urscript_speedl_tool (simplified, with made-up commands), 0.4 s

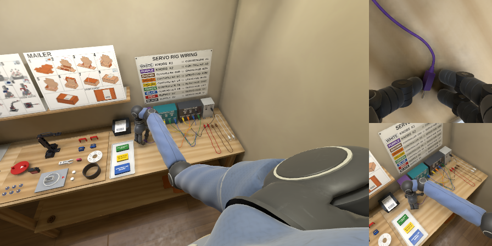R -289 920 746, -1 100 -2, -43 -2 -90, 21, tips 0 -23 177, 15 21 178, -15 21 178. Base. Head -34 45. Camera 944, 0 71 70, 100 0 0

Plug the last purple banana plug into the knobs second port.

speedl(in_tool([0.001, -0.014, -0.002, -0.02, -0.02, 0.55]), a=5)
rq_move(219)
set_thumb([0.000, 0.000, 0.000])
set_index([0.000, 0.000, 0.000])
set_middle([0.000, 0.000, 0.000])
set_base([0.000, 0.000, 0.000])
set_head([0.00, 0.00])
